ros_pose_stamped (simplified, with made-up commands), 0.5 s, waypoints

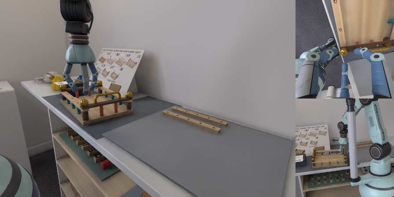R 291 207 135, 1 1 -100, 71 -70 0, 47, tips 0 -30 147, 29 19 147, -26 15 147. Base. Camera 33 -362 284, 69 66 -30, 70 -71 3
pose: {position: {x: 0.2908, y: 0.2069, z: 0.1347}, orientation: {x: -0.922, y: -0.388, z: -0.005, w: 0.002}}
gripper: {position: 0.0472}
thumb: {thumb_x: 0.0000, thumb_y: -0.0300, thumb_z: 0.1466}
index: {index_x: 0.0288, index_y: 0.0192, index_z: 0.1467}
middle: {middle_x: -0.0261, middle_y: 0.0154, middle_z: 0.1467}
base: {forward: 0.0000, left: 0.0000, turn_left: 0.000}

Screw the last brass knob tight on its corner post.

pose: {position: {x: 0.3138, y: 0.2538, z: 0.1651}, orientation: {x: -0.676, y: -0.736, z: -0.009, w: 0.025}}
gripper: {position: 0.0442}
thumb: {thumb_x: 0.0000, thumb_y: -0.0302, thumb_z: 0.1458}
index: {index_x: 0.0258, index_y: 0.0152, index_z: 0.1467}
middle: {middle_x: -0.0259, middle_y: 0.0156, middle_z: 0.1469}
base: {forward: -0.0002, left: -0.0001, turn_left: 0.000}
